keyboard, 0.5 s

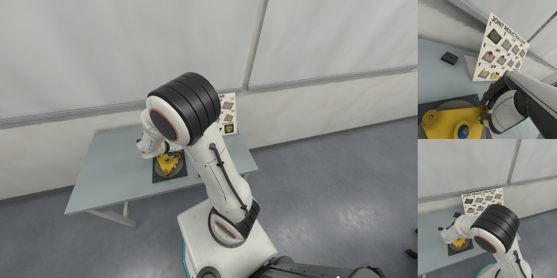R -192 726 484, 2 100 4, 52 -5 85, 16, tips 21 45 176, 34 82 178, 9 82 178, -14 60 80, -31 59 73. Camera 804, 0 77 64, 100 0 0

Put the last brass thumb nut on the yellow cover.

> z13 thumb -1 -16 2 index 1 14 1 middle 0 13 2 ring 0 1 2
